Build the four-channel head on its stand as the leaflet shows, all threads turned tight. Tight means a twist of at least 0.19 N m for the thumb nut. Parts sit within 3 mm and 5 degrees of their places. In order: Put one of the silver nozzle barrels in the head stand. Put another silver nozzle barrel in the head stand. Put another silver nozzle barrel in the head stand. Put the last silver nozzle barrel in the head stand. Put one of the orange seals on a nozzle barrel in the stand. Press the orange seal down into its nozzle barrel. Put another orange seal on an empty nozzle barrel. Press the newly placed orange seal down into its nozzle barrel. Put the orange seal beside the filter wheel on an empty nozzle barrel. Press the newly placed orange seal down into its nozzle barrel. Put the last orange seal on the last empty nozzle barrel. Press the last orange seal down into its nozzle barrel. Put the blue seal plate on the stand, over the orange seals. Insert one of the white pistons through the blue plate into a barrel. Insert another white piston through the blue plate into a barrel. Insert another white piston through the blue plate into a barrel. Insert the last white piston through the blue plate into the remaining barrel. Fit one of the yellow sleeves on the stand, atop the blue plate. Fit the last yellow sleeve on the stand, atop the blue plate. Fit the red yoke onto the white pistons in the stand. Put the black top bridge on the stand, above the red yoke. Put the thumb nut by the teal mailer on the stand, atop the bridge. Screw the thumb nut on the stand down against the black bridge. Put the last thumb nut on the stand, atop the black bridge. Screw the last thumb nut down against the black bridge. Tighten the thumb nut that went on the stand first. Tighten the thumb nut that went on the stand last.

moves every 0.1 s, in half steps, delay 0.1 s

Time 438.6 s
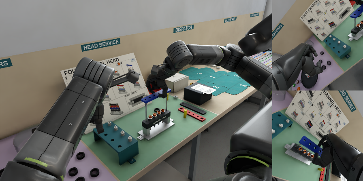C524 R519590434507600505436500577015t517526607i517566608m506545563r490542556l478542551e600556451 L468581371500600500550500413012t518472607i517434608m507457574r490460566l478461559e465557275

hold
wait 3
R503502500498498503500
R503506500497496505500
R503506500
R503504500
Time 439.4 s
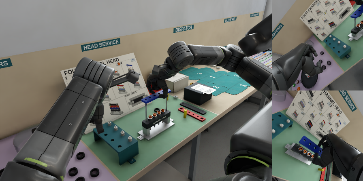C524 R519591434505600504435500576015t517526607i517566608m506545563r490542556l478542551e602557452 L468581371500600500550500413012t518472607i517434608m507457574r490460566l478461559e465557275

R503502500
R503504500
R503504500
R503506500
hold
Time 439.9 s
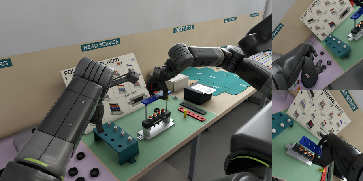C524 R519592434505600504434500575015t517526607i517566608m506545563r490542556l478542551e602558452 L468581371500600500550500413012t518472607i517434608m507457574r490460566l478461559e465557275

hold
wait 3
Rt499509496r500501500
hold
hold
R503508500
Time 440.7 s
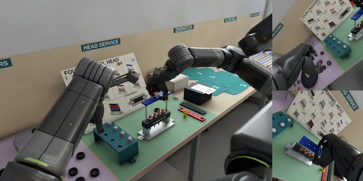C524 R519593434505600504434500575015t517526607i517566608m506545563r490543556l478542551e602559452 L468581371500600500550500413012t518472607i517434608m507457574r490460566l478461559e465557275

R503520500e503504502
R504532501
R504534501
R503536500
R503538500
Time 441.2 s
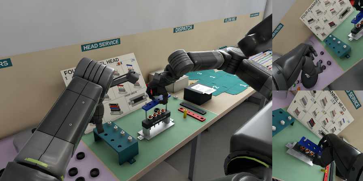C524 R519598434505600504434500575015t517526607i517566608m506545563r490543556l478542551e602561453 L468581371500600500550500413012t518472607i517434608m507457574r490460566l478461559e465557276

R503538500
R503536500
R503532500
R503528500
R503518500
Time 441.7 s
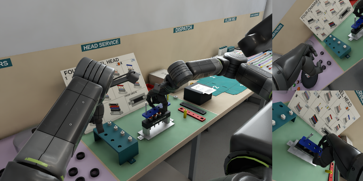C524 R519608434505600504434500575015t517526607i517566608m506545563r490543556l478542551e603566454 L468581371500600500550500413012t518472607i517434608m507457574r490460566l478461559e465557276

R503506500
hold
hold
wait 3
Rt500504498i501494498
Rt500501500i500499500
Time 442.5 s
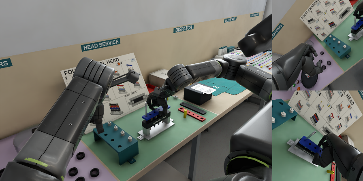C524 R519610434505600504434500575015t517526607i517566608m506545563r490543556l478542551e603568454 L468581371500600500550500413012t518472607i517434608m507457574r490460566l478461559e465557276

Rt500499500i500501500
Rt500498500i500502500
Rt500497500i500502499
Rt500496500i500503499
Rt499494500i499507500m500499504r500498503l501498502
Rt499496500i499505500m500498507r500497504l500499503
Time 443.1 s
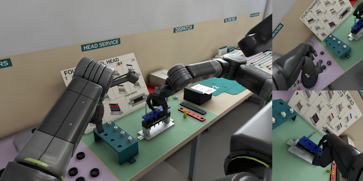C524 R519610434505600504434500575019t517523607i517569608m506545563r490543556l478542551e603568454 L468581371500600500550500413012t518472607i517434608m507457574r490460566l478461559e465557276

Rm500499509r500498507l501498506
Rl500500504
Rm500501504r500500504l500500502
Rm500501503r500500502l500500502
R503488500m500500502r500500502
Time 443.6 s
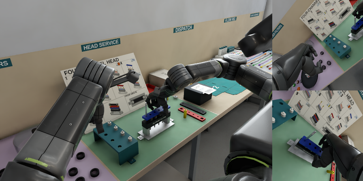C524 R519610434505600504434500575025t516519607i516574608m506543572r490540564l478540557e603568454 L468581371500600500550500413012t518472607i517434608m507457574r490460566l478461559e465557276

R503470500499498502500r500500502
R498442496499494502500l500500501
R496416492497488500500e500456493
R484404477496482502500l500499501e491452489
R471406458495474504500e475456483
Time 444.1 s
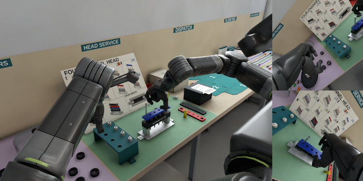C524 R519601434504600503431501573025t516519607i516574608m506543574r490540566l478540559e603563453 L468581371500600500550500413012t518472607i517434608m507457574r490460566l478461559e465557276

R456432437495468504500e458474480
R443466424494462505500l501500500e449490479
R436500416492460504500e443510480
R435524415491460506500e443524480
R440544419491462506500
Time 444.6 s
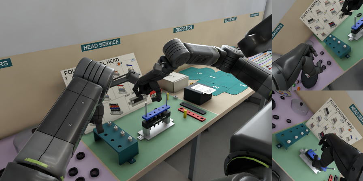C524 R507587418501600499414501551025t516519607i516574608m506543574r490540566l479539559e593557448 L468581371500600500550500413012t518472607i517434608m507457574r490460566l478461559e465557276

R443556421494462505500
R450566431494466505500
R459568444494470505500
R473566462495480504500
R488554479498490503500
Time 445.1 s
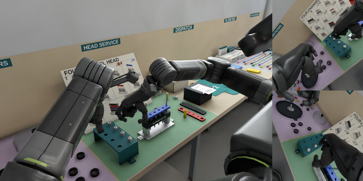C524 R492602400499600493403501523025t516519607i516574608m506543574r490540566l479539559e581568444 L468582371500600500550500413012t518472607i517434608m507457574r490460566l478461559e465557276

R499532494
R503514500
R503502500500500500500
hold
hold
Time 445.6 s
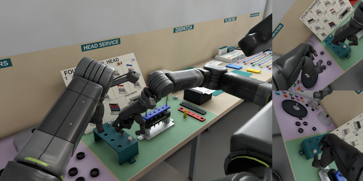C524 R490610397498600492402500518025t516519607i516574608m506543574r490540566l479539559e579574444 L468581371500600500550500413012t518472607i517434608m507457574r490460566l478461559e465557276

hold
hold
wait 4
R503508502t501505500i501495500e502500501
R503520502e502506501
R503528502i501495500
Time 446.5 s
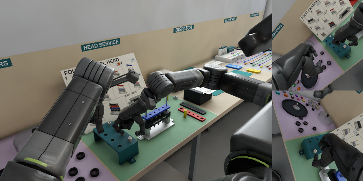C524 R490611397498600492402500518022t516521607i517572608m506543574r490540566l479539559e579574444 L468581371500600500550500413012t518472607i517434608m507457574r490460566l478461559e465557276

R502526501i500496500
R502514501
R503504500t500502500
Rt500503500
Rt500501499i500497499r500500499
R503498500t500501500i500499500r499500500
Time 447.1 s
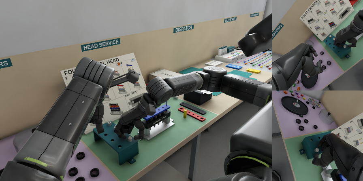C524 R490615398498600492402500518014t517526607i517567608m506543574r490540566l479539559e580576444 L468581371500600500550500413012t518472607i517434608m507457574r490460566l478461559e465557276

Rt501504500i501495500
Ri501495500
Rt501504500i501495500
Rt500503500i500495500r501500500
Rt500503500i500495500
Ri500495500
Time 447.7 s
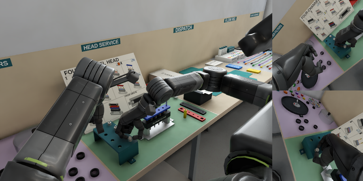C524 R490615398498600492402500518006t518531607i518560608m506543574r490540566l479539559e580576444 L468581371500600500550500413012t518472607i517434608m507457574r490460566l478461559e465557276

Rt500499499i500499499
Rt501502498i501497498m500500499r500500499l500500499
Rt501505497i501495497m500500497r500500497l500500497
Ri501495497
Rt500506498i501493497m500500497r500500497
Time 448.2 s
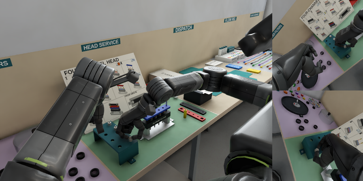C524 R490615398498600492402500518003t518532606i519558608m506543573r490540565l479539558e580576444 L468581371500600500550500413012t518472607i517434608m507457574r490460566l478461559e465557276

Rm500500497r500500497l501501498
Rm500500497l501501498
Rm500500497r499500497l501501498
Rm500500497r499500497l500500498
R503496500 L501498498
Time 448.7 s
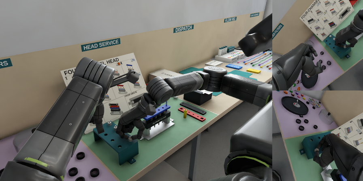C524 R490615398498600492402500518003t518533606i518558608m506543568r490540561l479540555e580576444 L468581371500600500550500413012t518472607i517434608m507457574r490460566l478461559e465557276

R503482500m500500497r500501497l500500498 L493496493
R503460500 L480496486
R503428500 L467496477
R504408498m500501498r500501499l500501499 L461496473
R512398494500502500500e497442493 L464494475
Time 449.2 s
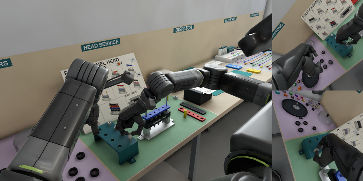C524 R490608398498600492402500518003t518533607i518558608m506543564r490541557l479540552e579573444 L464581368500600500550500413012t518472607i517434608m507457574r490460566l478461559e465559273

R527402492500506500500e506436495 L475496480
R557422503500512500500m500501500r500501499l500501499 L490496490499500502500
R583444521500518500500 L500496497
R589468550498522499500
R578478574498524499500
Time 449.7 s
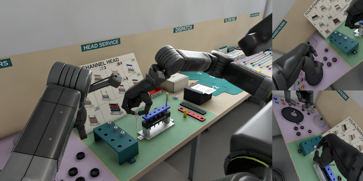C524 R500588398498600492403500525003t518533607i518558608m506545563r490542556l478542551e585560445 L458581364500600500550500413012t518472607i517434608m507457574r490460566l478461559e466561270

R558488592500524500500
R541494599500522500500
R521506600500522500500
R504518588500520500500e532514513
R496526558501514498500e517508507
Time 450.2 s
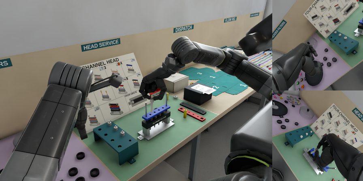C524 R512586420496600492410500544003t518533607i518558608m506545563r490542556l478542551e602562453 L458581364500600500550500413012t518472607i517434608m507457574r490460566l478461559e466561270

R495526531e505510503
R499518509
R502514501
R503510500
R503510500
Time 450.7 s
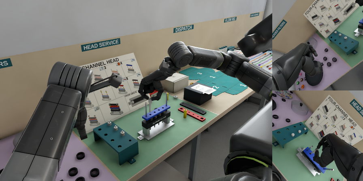C524 R511591428496600492413500549003t518533607i518558608m506545563r490542556l478542551e604564454 L458581364500600500550500413012t518472607i517434608m507457574r490460566l478461559e466561270

hold
hold
hold
L503498500
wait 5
L506496502
hold
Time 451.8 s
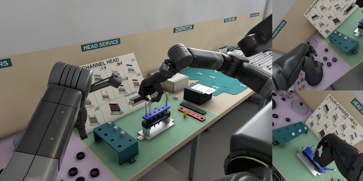C524 R511593428496600493413500549003t518533607i518558608m506545563r490542556l478542551e604565454 L458581364500600500550500413012t518472607i517434608m507457574r490460566l478461559e466561270

hold
hold
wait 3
R503498502497500500500
hold
R503498502497502500500
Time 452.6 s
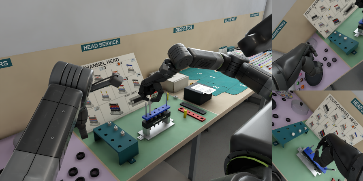C524 R511593428496600492413501549003t518533607i518558608m506545563r490542556l478542551e604565454 L458581365500600500550500413012t518472607i517434608m507457574r490460566l478461559e466561270

R503500500
R503502500
R503504500
R503506500
R503506500t499505497i501492495r499501500
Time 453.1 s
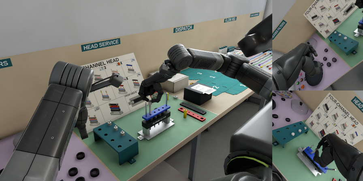C524 R511594428496599491413501550003t518533607i518558608m506545563r490542556l478542551e604566454 L458581365500600500550500413012t518472607i517434608m507457574r490460566l478461559e466561270

hold
hold
hold
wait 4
R504500498t500510495i503488493m500500501r500500501l501499501
R504502498t501516491i504483488
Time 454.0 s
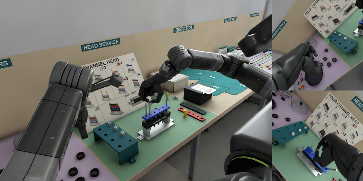C524 R511594428496599491414501550003t518533607i518558608m506545563r489543556l478542551e604566454 L458581365500600500550500413012t518472607i517434608m507457574r490460566l478461559e466561270

R504504498t501518490i503481487
R503506500t502519489i499481487m500500499r500500499
R503510500l500501500
R503512500i504480486
hold
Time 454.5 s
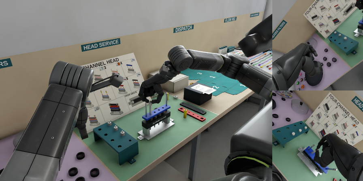C524 R511595428495599491413501550003t517533607i519558609m506545563r490543556l478541551e604567454 L458581365500600500550500413012t518472607i517434608m507457574r490460566l478461559e466561270

hold
hold
R503504502t502510495i502489494
R504500501t499500500i500499500
R503498500t500499500i500501500
